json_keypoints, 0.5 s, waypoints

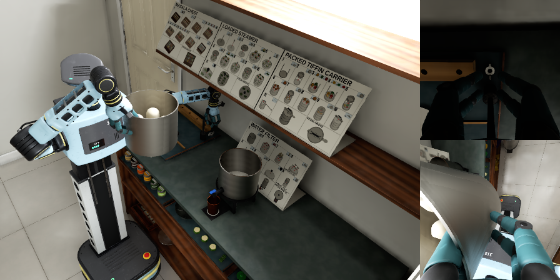R 364 -6 605, 0 28 -96, 1 -96 -28, 0, tips 18 -7 129, 19 7 131, -19 8 131, -19 -5 130. L 29 745 101, 1 0 -100, 100 -8 1, 23, tips 18 20 131, 19 -20 131, -19 -20 131, -19 19 131. Base. Camera 1236 -461 1317, -56 55 -62, 68 73 5
{"right": {"points": [364.5, -40.0, 720.4, 364.3, 3.7, 608.2, 364.5, -15.5, 602.5], "thumb": [18.1, -6.7, 129.4], "index": [18.6, 6.7, 130.6], "middle": [-18.6, 7.9, 130.6], "ring": [-18.6, -5.1, 130.3]}, "left": {"points": [28.4, 745.2, 221.3, 50.9, 743.3, 101.5, 7.7, 746.8, 101.1], "thumb": [18.3, 19.7, 131.0], "index": [18.6, -19.8, 130.6], "middle": [-18.6, -19.7, 130.7], "ring": [-18.6, 19.5, 130.9]}, "base": [0.0, 0.0, 0.000]}

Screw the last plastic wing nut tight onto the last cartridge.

{"right": {"points": [364.2, -45.1, 723.3, 363.7, 3.1, 612.9, 363.8, -15.9, 606.5], "thumb": [18.3, 18.3, 112.4], "index": [18.6, -34.0, 95.5], "middle": [-18.6, -32.9, 96.6], "ring": [-18.6, 32.8, 95.3]}, "left": {"points": [28.0, 744.8, 215.6, 49.9, 743.2, 95.7, 6.8, 746.6, 95.5], "middle": [-18.6, -19.7, 130.6], "ring": [-18.6, 19.5, 131.0]}, "base": [-0.1, 0.1, 0.000]}
